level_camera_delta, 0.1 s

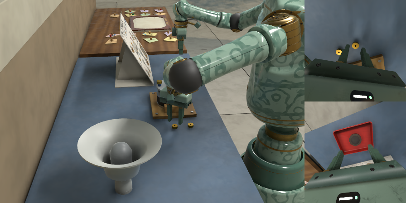R 139 562 1613, 0 100 0, -1 0 -100, 75. L 79 648 1055, 0 100 0, -86 0 50, 34. Base. Camera 688, -1 47 88, 100 1 0

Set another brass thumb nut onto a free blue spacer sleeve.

R500500500500500500500 L499505498500500500500 B500500500
